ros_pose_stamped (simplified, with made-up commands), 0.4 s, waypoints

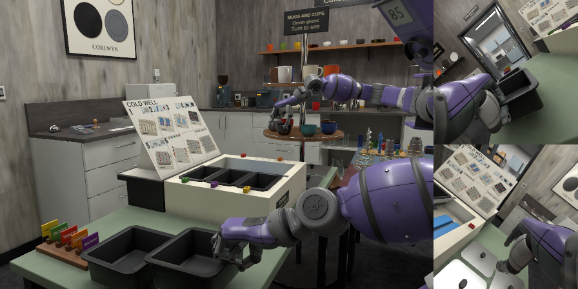R 569 -420 242, 17 -2 -98, 98 -8 17, 22, tips 15 21 124, 15 73 126, 7 44 74, -10 40 66. L 573 439 80, 39 -3 -92, -92 7 -39, 0, tips 17 -41 106, 19 -55 107, 7 -44 69, -10 -40 61. Base. Camera 420 963 426, 30 -93 -19, -95 -30 -2
right_pose: {position: {x: 0.5693, y: -0.4199, z: 0.2422}, orientation: {x: 0.734, y: 0.673, z: 0.058, w: 0.066}}
right_gripper: {position: 0.0221}
right_thumb: {thumb_x: 0.0150, thumb_y: 0.0212, thumb_z: 0.1245}
right_index: {index_x: 0.0152, index_y: 0.0729, index_z: 0.1256}
right_middle: {middle_x: 0.0067, middle_y: 0.0438, middle_z: 0.0741}
right_ring: {ring_x: -0.0100, ring_y: 0.0402, ring_z: 0.0658}
left_pose: {position: {x: 0.5730, y: 0.4389, z: 0.0804}, orientation: {x: -0.664, y: 0.720, z: -0.146, w: 0.136}}
left_gripper: {position: 0.0000}
left_thumb: {thumb_x: 0.0168, thumb_y: -0.0406, thumb_z: 0.1058}
left_index: {index_x: 0.0187, index_y: -0.0553, index_z: 0.1075}
left_middle: {middle_x: 0.0066, middle_y: -0.0440, middle_z: 0.0688}
left_ring: {ring_x: -0.0099, ring_y: -0.0401, ring_z: 0.0610}
base: {forward: 0.0000, left: 0.0000, turn_left: 0.000}

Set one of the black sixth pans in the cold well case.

right_pose: {position: {x: 0.5693, y: -0.4202, z: 0.2421}, orientation: {x: 0.734, y: 0.673, z: 0.058, w: 0.065}}
right_thumb: {thumb_x: 0.0152, thumb_y: 0.0212, thumb_z: 0.1248}
right_index: {index_x: 0.0154, index_y: 0.0730, index_z: 0.1257}
right_middle: {middle_x: 0.0067, middle_y: 0.0438, middle_z: 0.0742}
right_ring: {ring_x: -0.0100, ring_y: 0.0405, ring_z: 0.0662}
left_pose: {position: {x: 0.5856, y: 0.3544, z: 0.1377}, orientation: {x: -0.664, y: 0.720, z: -0.149, w: 0.137}}
left_thumb: {thumb_x: 0.0213, thumb_y: -0.0619, thumb_z: 0.0892}
left_index: {index_x: 0.0239, index_y: -0.0360, index_z: 0.0923}
left_middle: {middle_x: 0.0066, middle_y: -0.0440, middle_z: 0.0644}
left_ring: {ring_x: -0.0099, ring_y: -0.0411, ring_z: 0.0566}
